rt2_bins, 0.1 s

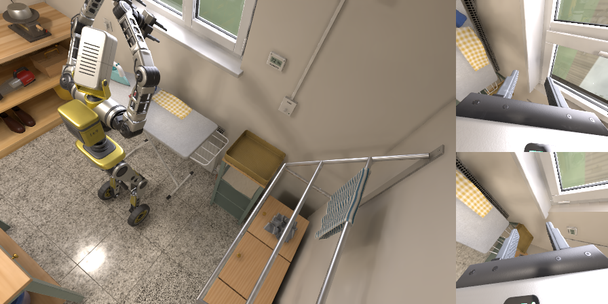R 409 -81 1506, 74 -27 -61, 58 -21 79, 56. L 491 149 1507, 74 -26 -62, 58 -21 79, 55. Base. Camera -409 -942 2195, 55 23 -80, 58 -79 18

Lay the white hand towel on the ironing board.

0 128 128 128 128 128 128 124 128 128 128 128 128 128 128 125 128 122
